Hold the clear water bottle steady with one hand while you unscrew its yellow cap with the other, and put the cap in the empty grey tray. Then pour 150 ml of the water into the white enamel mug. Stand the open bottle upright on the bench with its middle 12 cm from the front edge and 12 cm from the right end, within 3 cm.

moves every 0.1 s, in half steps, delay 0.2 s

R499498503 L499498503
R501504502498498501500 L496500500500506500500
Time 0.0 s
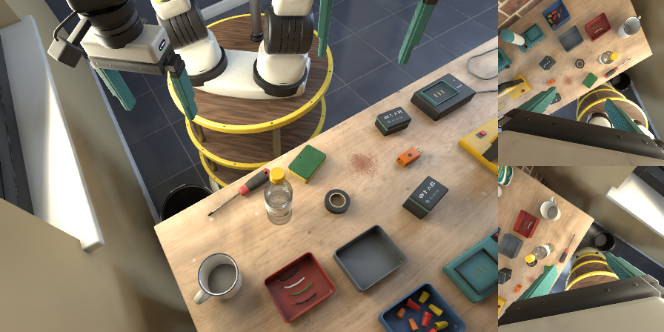C559 R451598341500600500403500526110e431539426 L536586350500600500403500526110e527535436

R504512503492494502500 L492504498500514500495
R510522501486486503500 L484510493500526500500
R514530501480480505500 L477516488500540500490
R520538498475476505500 L469520481500554500500
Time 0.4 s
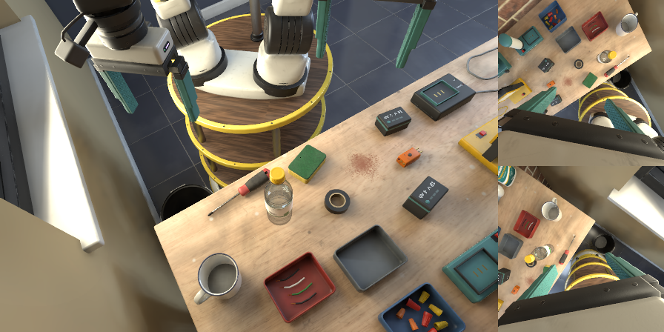C559 R452600340499600496402500522110e431538428 L535586350500600500406500533109e527535436

R523544501471472505500 L464522477498562501495
R525546500469468506500 L461524476498566501500
R525546500468468504500 L461526476500568500495
R527546499470468503500 L461526476500568500500
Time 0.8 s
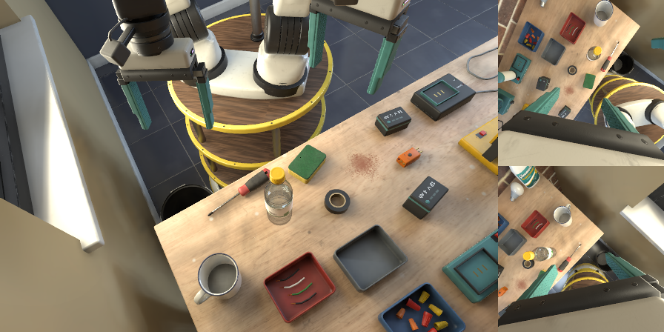C559 R457610340497597477400498503110e430536437 L528591345500600500427500569095e527535432

R527546499472466504500 L461526476498568501495
R530548500472466504500 L461524476498568501500
R531548501473466501500 L463526475500568500495
R532550500474464498500 L463528475500568500500
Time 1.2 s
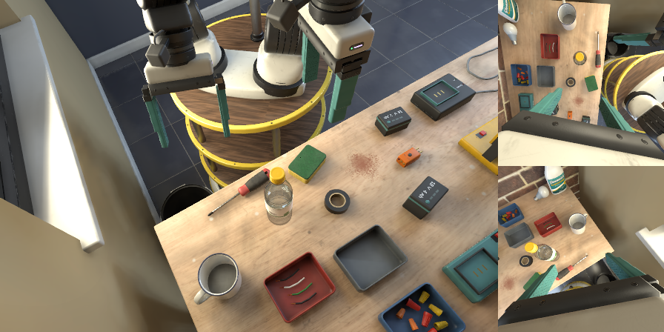C559 R463620339503590456403492478110e427535446 L520597339500600500472500596085e527535427

R532552500473464497500 L463528475498568501495
R537556500474464494500 L465528478498568501500
R539558501476464490500 L465530478498568501495
R534552499482470489500 L470526483498558501500
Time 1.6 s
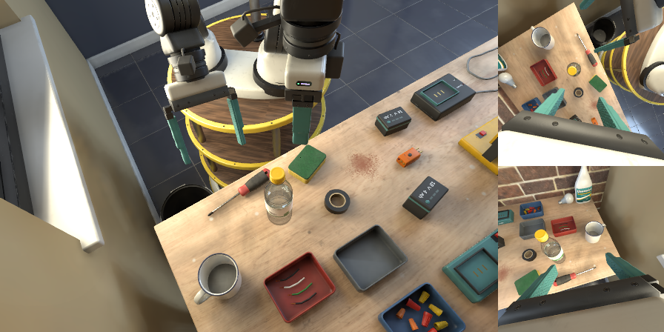C559 R470632338517579442412486455110e427535448 L512604333500600501524499597075e526536420

R524538498488480491500 L479520487498542501500
R521530500490484490500 L486514492500532500500
R521528500491486489500 L487514493500528500500
R522530499491484489500e479516445 L484516493498530501495
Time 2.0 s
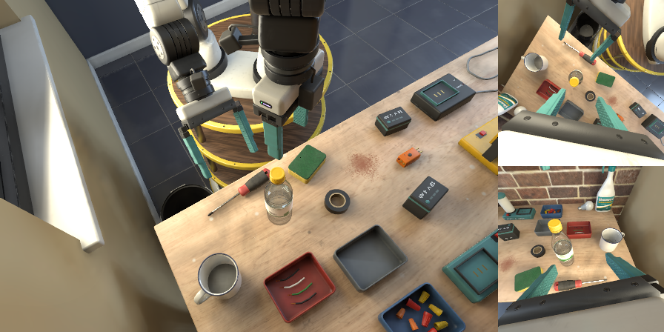C559 R477642337534570438421485440110e426536441 L506609329500600500560500580070e524537415

R529542495489480481500 L481526490498546501500
R536552491489478472500 L478536485500560500496
R537548488489480467500 L482540487500558500500
R533538489490484469500 L490536494498550501500
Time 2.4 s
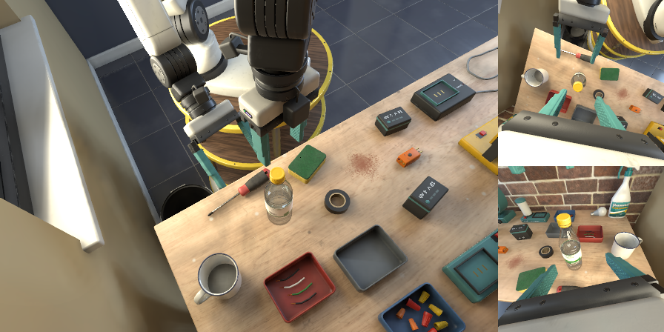C559 R483650336551560439429489431110e421539428 L502614326500600500581500558061e524537412

R524526494493490474500 L497524502498538501500
R514516497495496482500 L497516504500524500500
R506506499498498492500 L499508503499512498500
L499502503
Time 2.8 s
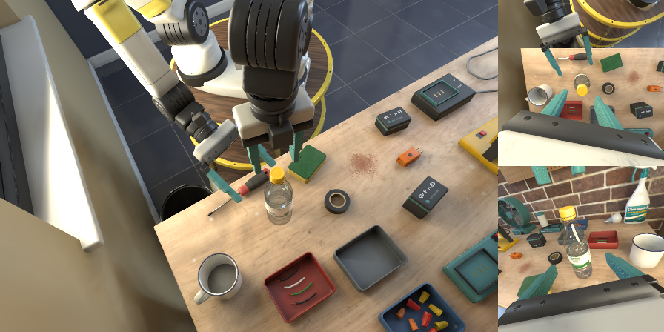C559 R489658334568544441435499424110e413551406 L500622325500600500596500527061e523538409

hold
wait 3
L500498504
R499498503
hold
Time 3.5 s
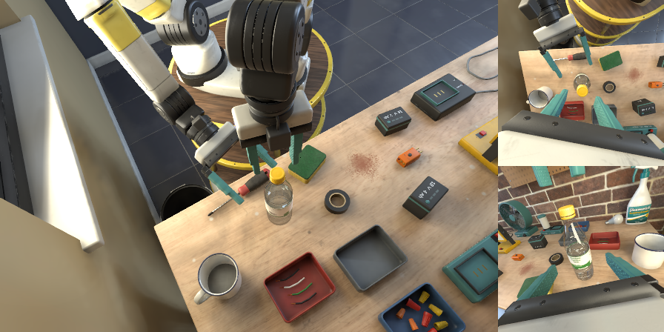C559 R490659333569542441435500424110e412553404 L500622325500600500597500524061e523538408

hold
R510502497 L499500503500500500497
R521508488500500500497 L500504504500500500492
R536516475 L500512504
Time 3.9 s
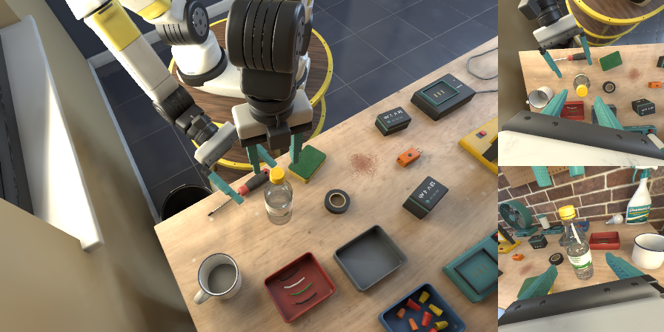C559 R490659333569542441435500424110e412553404 L500622325500600500597500524061e523538409

R549522466500500500482 L500516504500500500487
R552526462 L502516503
R545526466500502500476 L501516506
R532518475 L501512506
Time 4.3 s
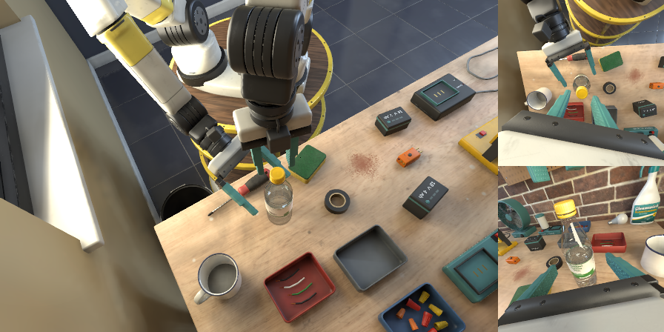C559 R499663327569542442436500423106e416557396 L500625325500600500597500524048e523538408

R522510486 L500506504
R510504494
L499500503500500500497
L499498503500500500497
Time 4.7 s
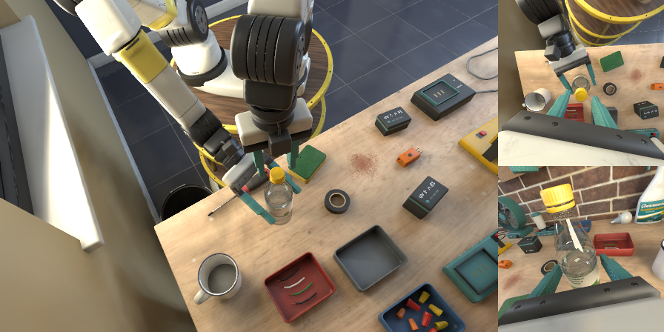C559 R506667321569543441435500424086e422562389 L501628326500600500597500524048e523538408

R499498503500500500460
R499498503500500500460
R499498503499500498460
hold
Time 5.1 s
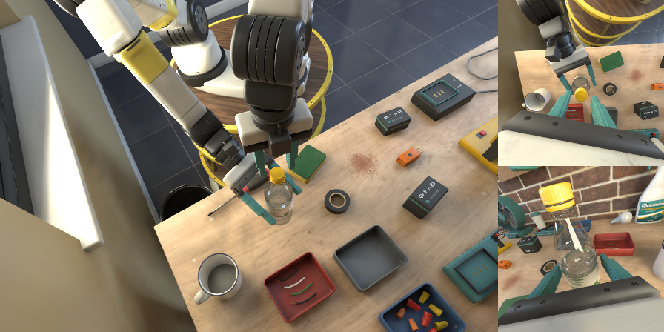C559 R506667321569543441435500424086e422562388 L501628326500600500597500524045e523538408

hold
R499498503500500500460
R499498503500500500490
R498498501500500500490
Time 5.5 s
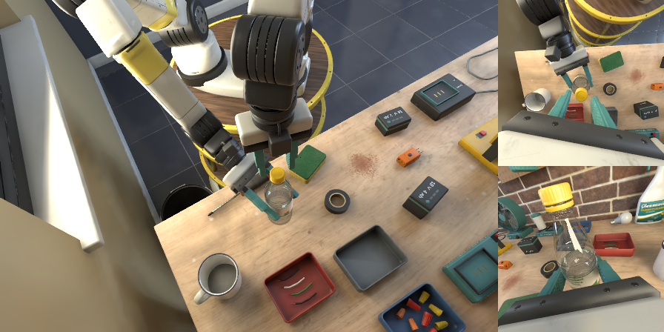C559 R506667321569542441435500424060e422563388 L501628326500600500597500524045e523538408

R499498503500500500490
R499498503500500500490
hold
hold
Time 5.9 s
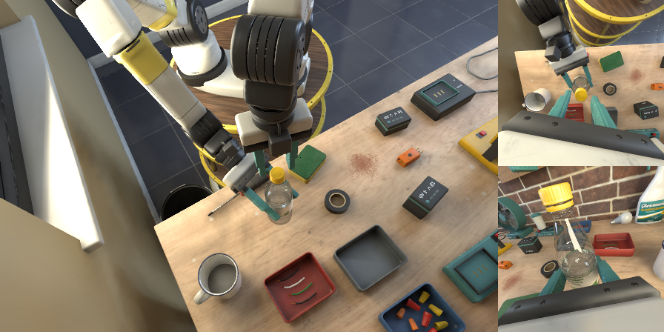C559 R506667321569542441435500424059e422563388 L501628326500600500597500524045e523538408

hold
hold
L499506503
L499516503
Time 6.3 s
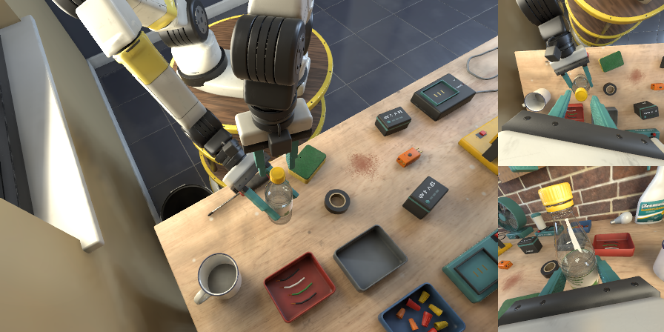C559 R506667321569542441435500424059e422563388 L501628326500600500597500524045e523538408

L501524502
L501526502
L499520503
L499512503
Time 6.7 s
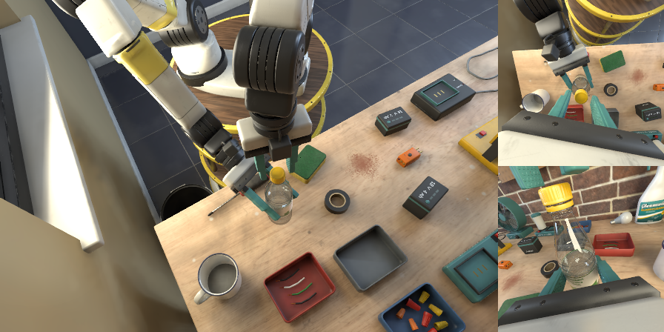C559 R506667321569542441435500424059e422563388 L501632326500600500597500524045e523539407

L499506503
hold
hold
L499498503498500501460
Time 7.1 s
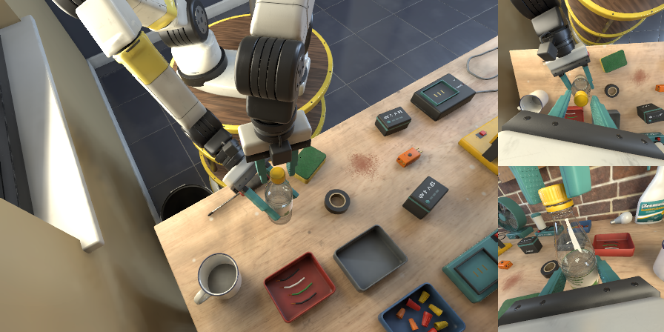C559 R506667321569542441435500424059e422563388 L501635326500600500597500524045e523539406

L499498503498500501460
L499498503500500500460
hold
L498498501500500500460
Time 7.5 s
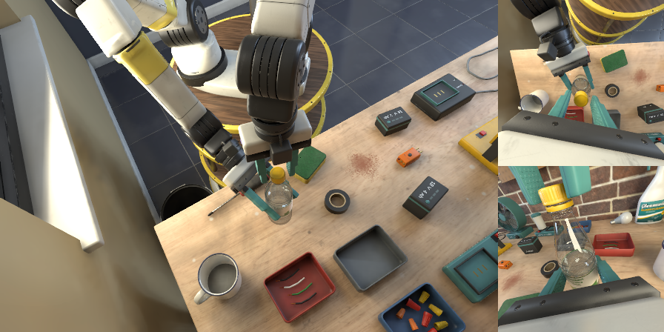C559 R506667321569542441435500424059e422563388 L501635326500600500597500524045e524539407

hold
L499498503500496500500
L499498503500480500500
L499498503500460500500
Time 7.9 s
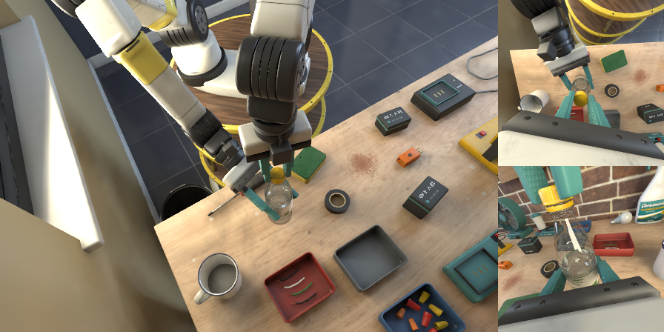C559 R506667321569542441435501424059e422563388 L501635326500600500597500524030e523539407

L498498501500428500500
L499498503500404500500
L499498503500394500500
L499498503500394500500
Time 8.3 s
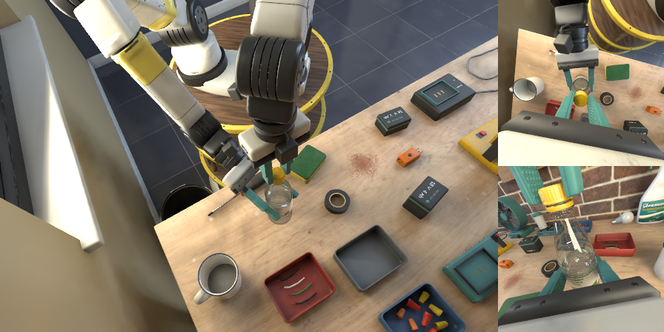C559 R506667321570542442436500423059e421563388 L501635326500600500580500560030e523539407

R498498501 L499498503500394500500
L499498503500394500500
R498498501500500500500 L499498503500394500500
L500498504502396499500
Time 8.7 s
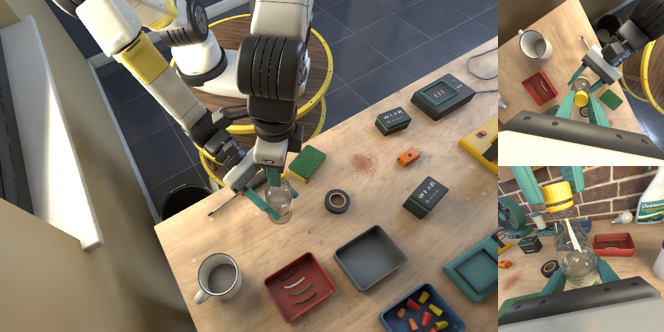C559 R506667321569542441435500424059e422563388 L501634325500600500512500599030e522539407

L500498504502396499500
L500498504502394499500
L500498504503394501500
L498498505503394501500
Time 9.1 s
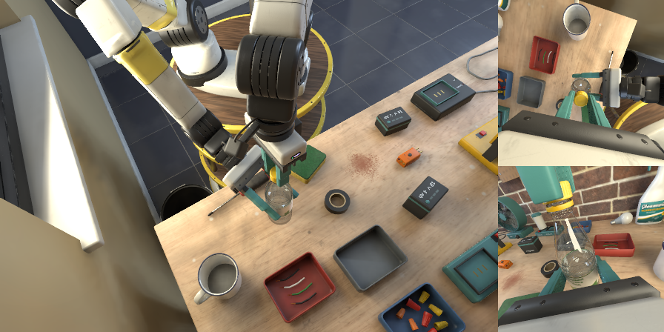C559 R506667321569542441435500424059e422563388 L501634325500600499437501578030e521538407

L498498505502396499500
L497498506503396501500
L498498505501394502500
L498498505501394502500
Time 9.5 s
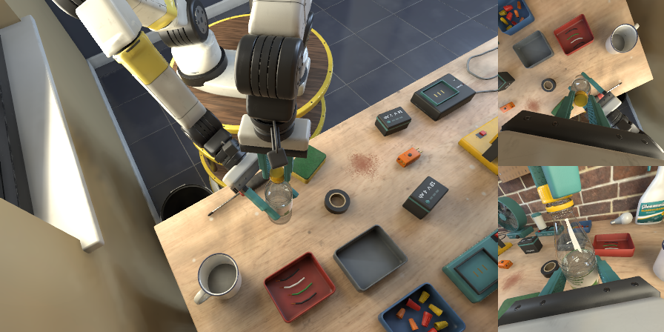C559 R506667321569542441435500424059e422563388 L501634325501600499400501509030e520538408

L497498506501394502500
L496498505501396502500
L496498505501396502500
L497498504499394503500
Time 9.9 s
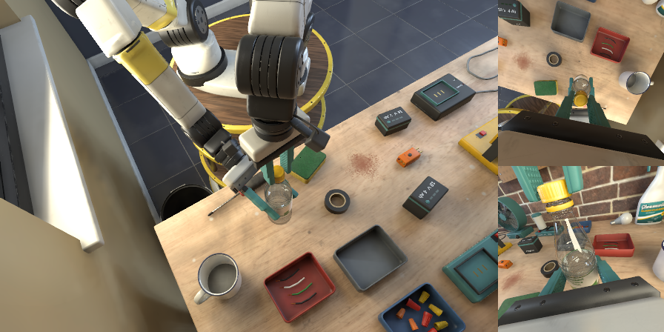C559 R505667321569541441435499424059e422563388 L501634325501600500425501434030e519538408

L496498505499394503500
L495498503498396501500
L497498502500396500500
L497498502498398501500
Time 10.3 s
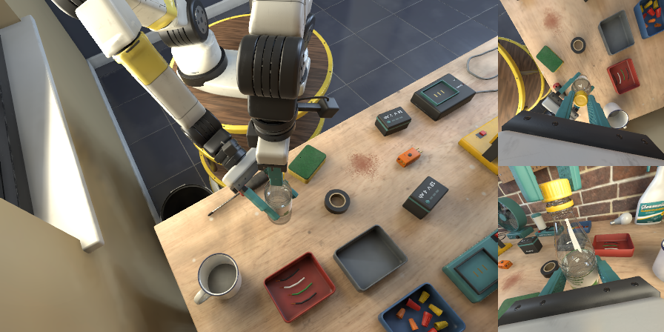C559 R505667321569541441435500424059e422563388 L501634326500600500495500400030e518538408

L497498504498412501500
L497498504500432500500
L498494501500462500500
L498488501
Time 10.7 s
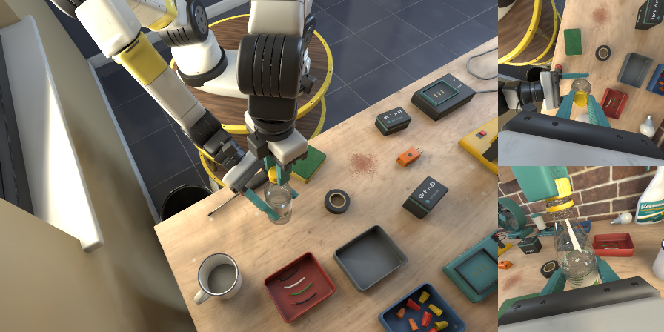C559 R505667321569542441435500424059e421563388 L501634326500600500561500421030e517538408

L497484504
L497484504500500500500
L499490503
hold
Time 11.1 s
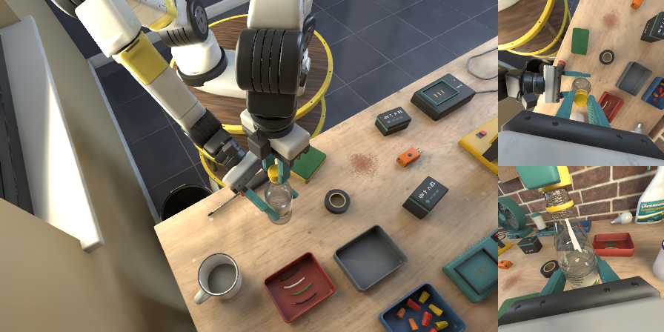C559 R506667321569542441435500424059e422563388 L501631326500600500569500428030e517538409

hold
L508490498
L518484492500502500500
L538496481500512500500
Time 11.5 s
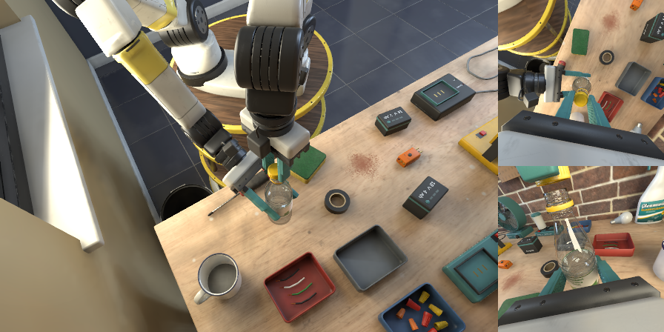C559 R506667321569542441435500424059e422563388 L501631325500600500569500428030e517538409

L557512471500522500500
L568524462498530501500
L573532459498536501500
R499490503 L577538457499536498500
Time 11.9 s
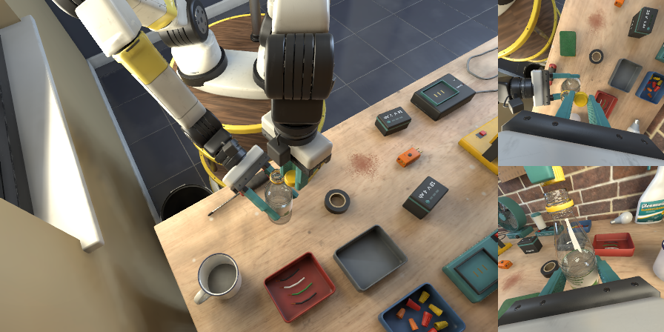C559 R506667321569542441435500424059e422563388 L511631320500600501560501420030e517539405

R499480503 L577540457499536498500
R501466502 L574542461497538499500
R499452503 L573544462498538501500
R497446504 L566552463497538499500
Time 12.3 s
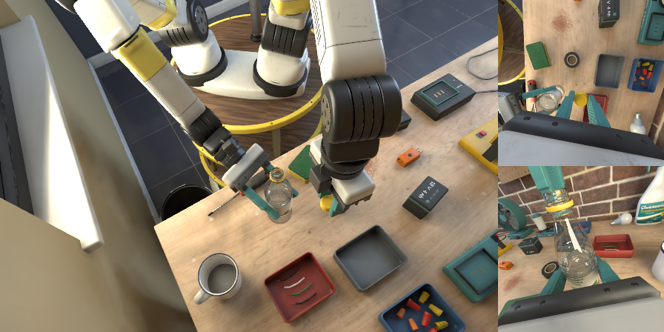C559 R506664321569542441435500424059e421561390 L527640310500600501536501407030e519543394

R499448503 L561560466499536498500
R501460502 L552570471499536498500
R498474501 L544578476498538501500
L534584483498538501500
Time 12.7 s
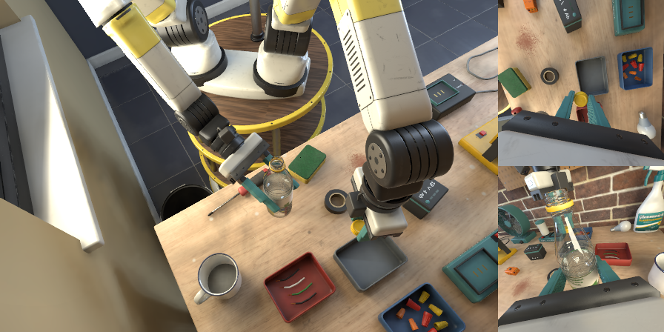C559 R506654321569542441435500424059e420555397 L542653301500600501508501400030e523550383

R499494503 L525586488497534499500
L514582492499520498500
L505572497
L501554502
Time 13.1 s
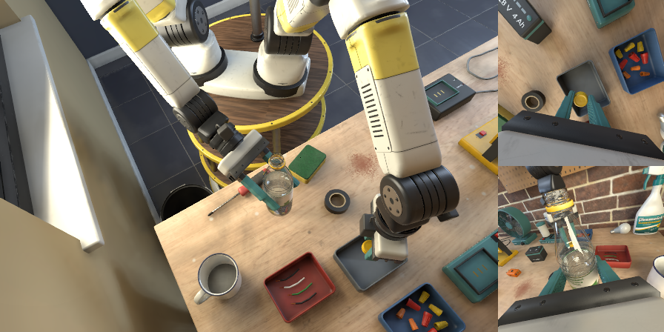C559 R506652321569542441435500424059e420554400 L549672297500600500482500402030e528559372

L500538504
L499522503498500501500
L498512501
hold
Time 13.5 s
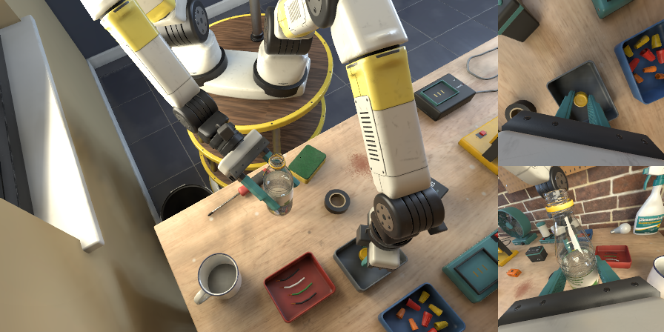C559 R506652321569542441435500424059e420554400 L550683297500600500481500402030e529564367

hold
L499498503
hold
R498496501501502497500 L499498503500500500520
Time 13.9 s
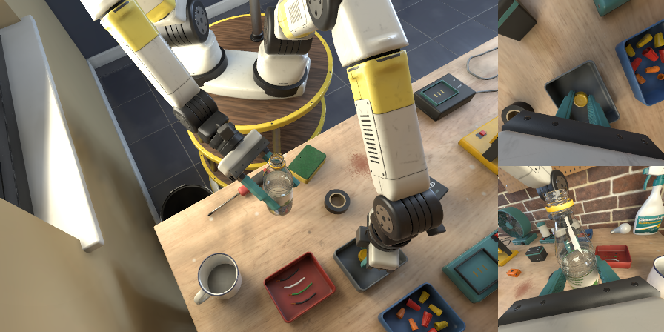C559 R506652321569542441435500424059e420554400 L550684297500600500481500402030e529565366

R498496497502504495500
R498496492505506488500
R498494485508510482500
R498494480511514475500
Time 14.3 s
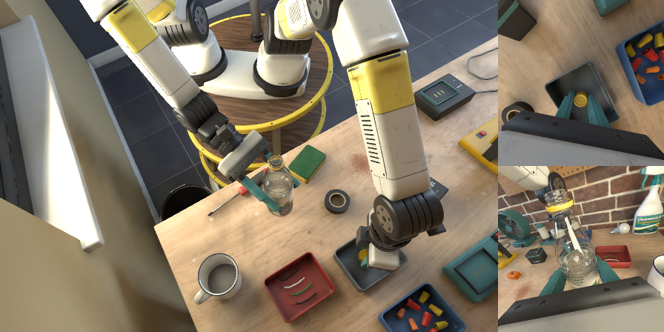C559 R506652320569541440434503425059e420554399 L550684297500600500481500402030e530565366

R498494476514516472500
R498496476514516472500 L497490504
R496496477517518472500 L497476504
R496498477517518472500 L499456503
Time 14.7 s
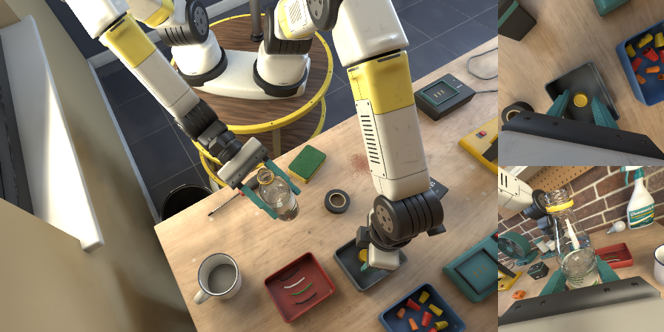C559 R506651315570534437429523434059e417558394 L550684297500600500481500402050e530565366

R498500476517516472500 L499434503
R497500474519514473500 L500414504500504500500
R495502475522514474500 L502402512500512500500
R497502479522514474500 L504398523500518500500
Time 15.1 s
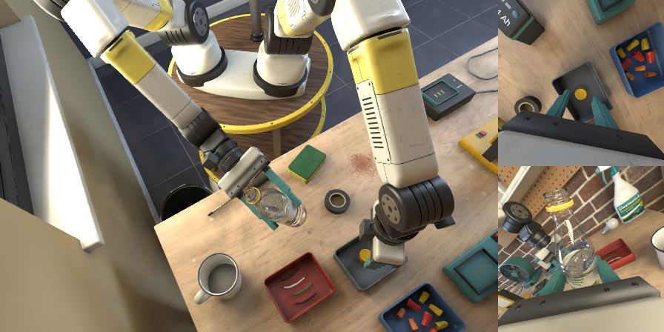C559 R505652309568528432428546448059e414564389 L550673297500600500480500402050e529561370

R495504480522514474500 L507398533500524500500
R497506479522514474500 L508402544502528499500
R496508477522512474500 L512410555502528499500
R497508479523512476500 L514418566500528500500
